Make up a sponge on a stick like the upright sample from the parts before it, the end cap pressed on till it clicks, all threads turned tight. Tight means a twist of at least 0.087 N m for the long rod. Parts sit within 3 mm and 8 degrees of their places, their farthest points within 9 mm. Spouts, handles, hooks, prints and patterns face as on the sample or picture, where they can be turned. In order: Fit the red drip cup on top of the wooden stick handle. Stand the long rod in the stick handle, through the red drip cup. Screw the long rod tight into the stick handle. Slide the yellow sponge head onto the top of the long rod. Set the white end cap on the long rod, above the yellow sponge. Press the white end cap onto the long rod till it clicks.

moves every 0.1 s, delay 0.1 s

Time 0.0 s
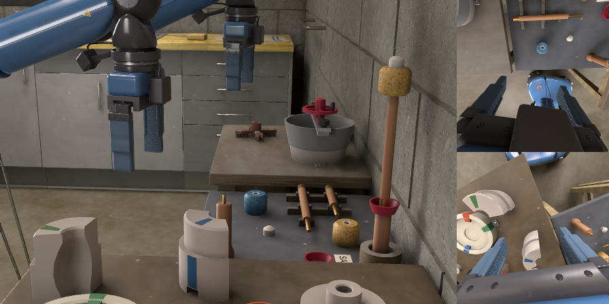C516 R463566464500600500529500596094e386527471 L503556565500600500471500404094e427522573

hold
B502503499
B506512498
B512524496
L503502503 B518536493
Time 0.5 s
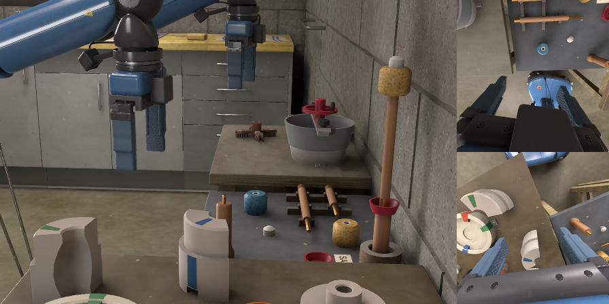C516 R465566466501600501529499596094e389527475 L506555567500600501470501404094e431522577

B522545491
B525551491
B527554490
B527553490
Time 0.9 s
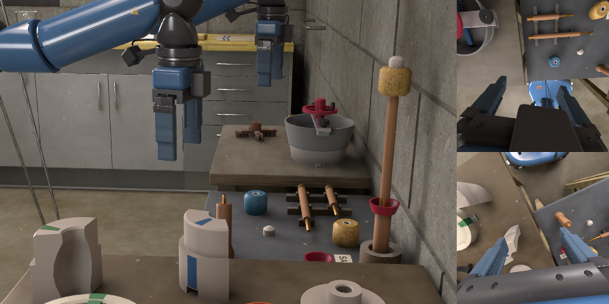C516 R482566482500600500532500595094e404527492 L525556582500600500468500405094e450522592

B526551490
B523546491
B520539492
B515529494
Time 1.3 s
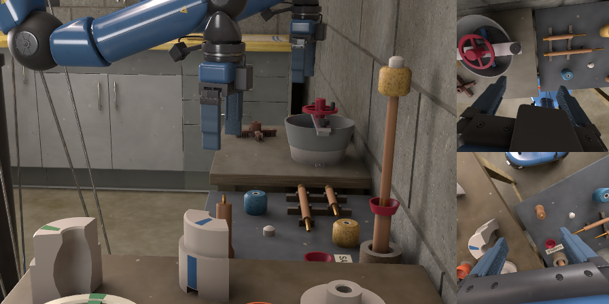C516 R495567494500600500535500594094e417527504 L541556593500600500465500406094e464522603

B509518497
B503507499
hold
hold
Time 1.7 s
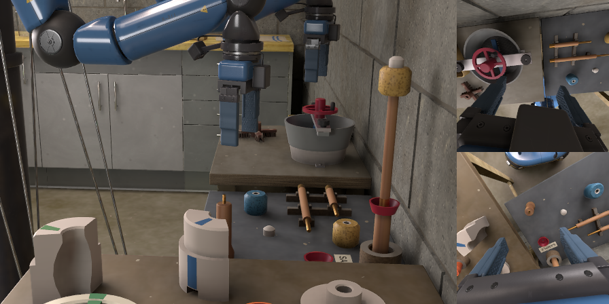C516 R501567499500600500535501594094e423527511 L547556597499600500465499407094e472522609

hold
hold
hold
R501500502500506497460 L502502497499501500475 B500500500
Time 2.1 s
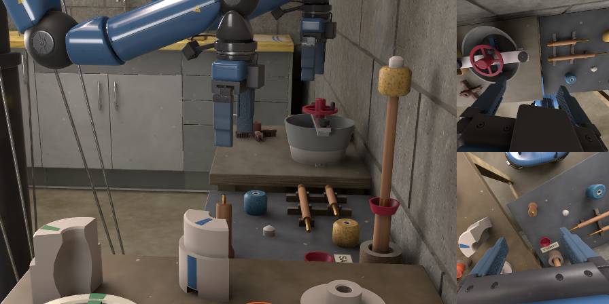C516 R499566497500600500536500593094e423527510 L546555595500600500464500407094e471522609

R498500501501513494460 L499502490498502499500
R495500499503520490460 L495501483498503498500
R494500499505526487500 L495501477497505498500
R494500500506528487468 L496504470496507497500
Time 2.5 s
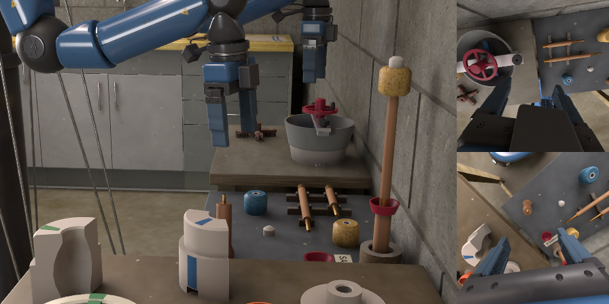C516 R499567498512599501556492582078e417529511 L546557590502600497461498408070e470522608

R496500501507528487500 L496507464494508497500
R497500502509528487500 L497508460493508496500
R497500502510527488500 L497508458494509496500
R496500501512526488500 L495507457494509495500
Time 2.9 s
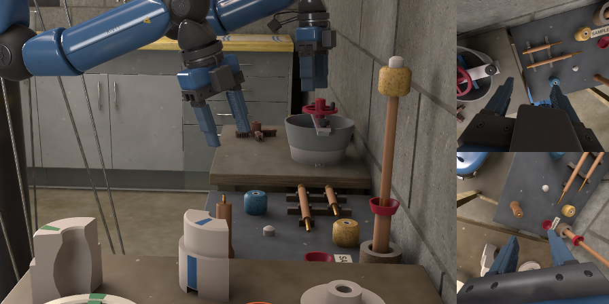C516 R497567498532595504582470549054e404533512 L544560574506599488450493414069e467523604

R495499500513526487500 L495507456493509495500
R494499500514526487500 L495507457494509495500
R495499501516525488500 L495507457494509494500
R496498501518524488500 L495507457494509494500
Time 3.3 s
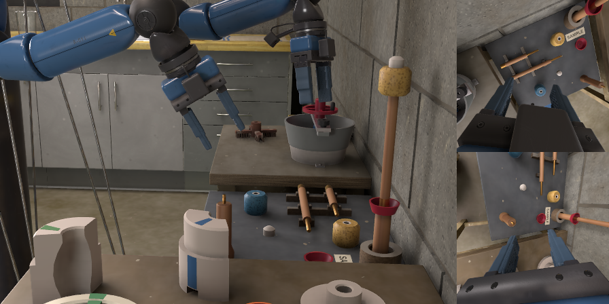C516 R494566498552585506585448506054e391534515 L542563554511597478437490423069e465524600

R496498501518523488500 L496507458494509494500
R495499501519522489500 L496507458494509494500
R495499501521521489500 L495507457494509494500
R495498501522520488500 L495506457494508493500
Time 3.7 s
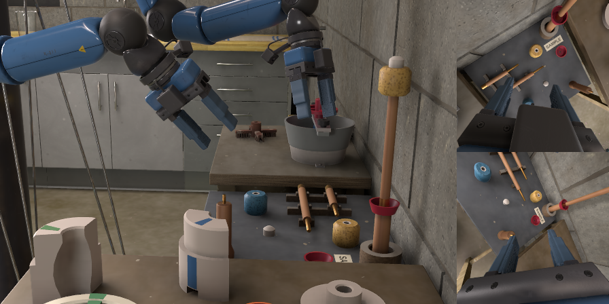C516 R493566499568573508569439461054e379534519 L540567535516593468426490433069e463524595

R494498501523519488500 L495506457494508493500
R494498501524518489500 L496506457495509493500
R495498501524516489500 L496506457495508492500
R495498501525515489500 L496506459495508492500
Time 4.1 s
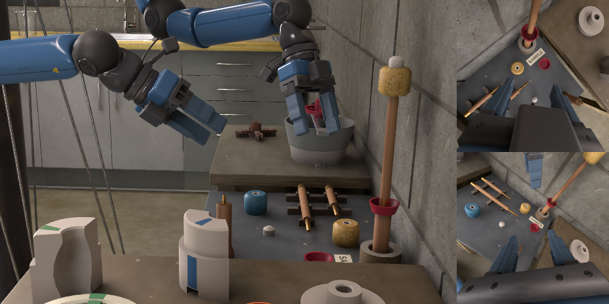C516 R490565499584554509539453420054e367531525 L537570513521588457416494446069e462522588

R494498501526514489500 L496506462495507493500
R494497500527512489500 L497504469496506494500
R494497501526510489500 L498503477497504496500
R495498501521508492500 L498502483498503497500
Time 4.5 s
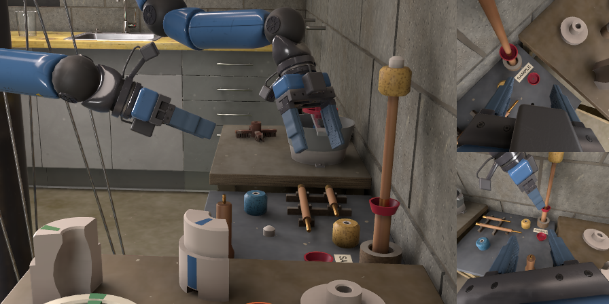C516 R488564499592537510518481403054e363530528 L536572500525583451412498453069e462520584

R496498501516505494500 L498502489499502498500
R498498500509502496500 L500500494499501499500
hold
hold
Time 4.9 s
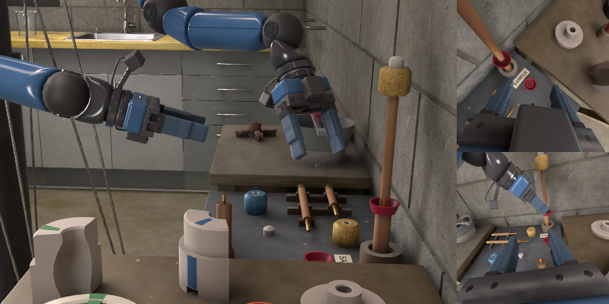C516 R486563499596527511511500401054e361529530 L535573496525582449410500455069e463518581

hold
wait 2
R500499501
hold
R500500501
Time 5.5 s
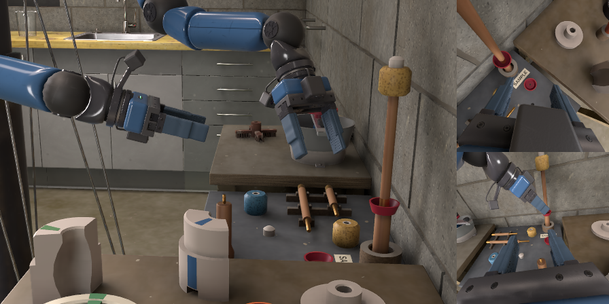C516 R486563499596527511511500401054e361529530 L535573496525582449410500455069e463518581

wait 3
R500501500 L499501500
R500506500e500506500 L500506500e499506500
R500512500e500513500 L500512500e499514500
R500517500e499519500 L500517500e499519500
